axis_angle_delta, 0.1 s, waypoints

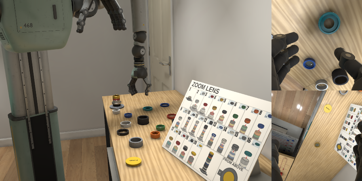R 515 46 1348, 0 0 -100, 0 100 0, 126, tips 0 -75 145, 23 74 147, 0 74 147, -23 74 147. L 100 542 963, 0 -1 -100, 93 37 0, 61, tips 0 40 145, 23 -38 146, 0 -39 147, -23 -38 147. Base. Camera 1298 -455 1363, -76 61 -24, 64 77 -5

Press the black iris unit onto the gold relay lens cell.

right position: 0.0 -0.1 0.0; rotation: 0.86 -0.50 -0.15 0.1
left position: 8.0 2.3 -0.7; rotation: -0.28 0.96 -0.02 2.5; gripper: 6.1; thumb: 0.0 0.0 0.0; ring: 0.0 0.0 0.0
base: 0.0 0.0 0.0
